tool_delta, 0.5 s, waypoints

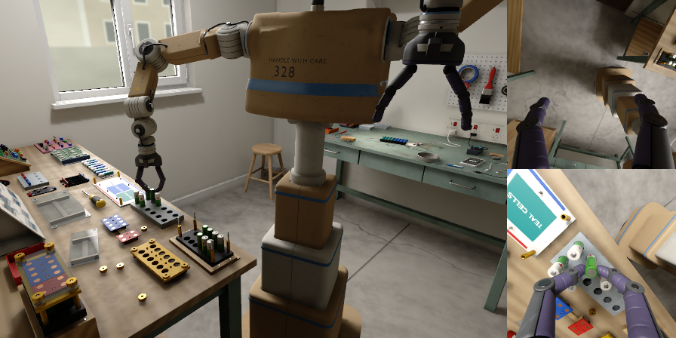R -375 501 1066, 0 100 0, 100 0 3, 13, tips 0 -16 145, 0 14 146. L 310 128 584, 0 100 0, -90 0 43, 126, tips 0 75 146, 0 -74 147. Base. Camera 1371, 0 36 93, 100 0 0

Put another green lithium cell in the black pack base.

R486509410500500495487t500515494i500478490 L500500500500500500500 B500500500
